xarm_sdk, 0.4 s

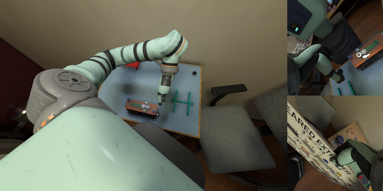R 253 -520 444, -29 41 -86, 50 -71 -50, 0, tips 13 33 103, 18 43 105, 4 42 104. L 288 131 194, -4 -2 -100, 89 46 -4, 34, tips 13 -7 93, 12 -72 94, 5 -37 62. Base. Head 39 58. Camera 107 41 609, 30 34 -89, 63 -77 -8
right.set_servo_cartesian([253.0, -520.0, 443.9, -149.9, -0.2, 35.2])
right.set_gripper_position(0)
right.move_thumb(13.1, 33.3, 103.5)
right.move_index(18.0, 42.6, 104.6)
right.move_middle(3.6, 42.5, 103.6)
left.set_servo_cartesian([288.4, 131.2, 193.6, -177.7, 0.1, 117.6])
left.set_gripper_position(362)
left.move_thumb(12.7, -7.5, 92.9)
left.move_index(12.4, -72.0, 93.6)
left.move_middle(5.2, -36.9, 62.3)
base.move(0.0, 0.0, 0.0)
head.move(39.2, 58.2)

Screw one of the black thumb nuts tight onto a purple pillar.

right.set_servo_cartesian([253.2, -519.3, 444.9, -149.7, -0.1, 35.2])
right.move_thumb(19.5, 68.2, 80.5)
right.move_index(15.0, 20.9, 91.5)
right.move_middle(4.5, 29.4, 95.5)
left.set_servo_cartesian([288.1, 132.5, 193.4, -177.7, 0.1, 117.7])
left.set_gripper_position(363)
left.move_thumb(12.6, -7.4, 92.9)
left.move_index(12.3, -71.9, 94.1)
left.move_middle(5.3, -36.9, 62.7)
base.move(-1.6, 5.4, 6.1)
